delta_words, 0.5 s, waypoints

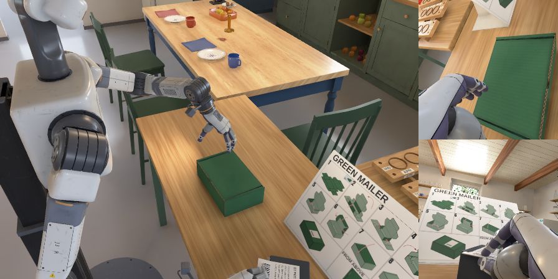R 124 841 518, 68 45 58, 63 -77 -14, 0, tips 16 41 124, 16 55 126, 6 44 72, -10 40 64, -21 39 58. L 8 767 989, -17 98 5, -93 -18 33, 96, tips 15 13 123, 22 -106 124, 4 -107 125, -12 -107 121, -28 -103 103. Base. Camera 1700, -1 60 80, 100 2 0

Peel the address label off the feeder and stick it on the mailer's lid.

R down 2 tipaway 0t501518492i505478489m500500494r500500494l500501496 L right 0t500500500i500500500m500500500r500500500l500499499 B500500500
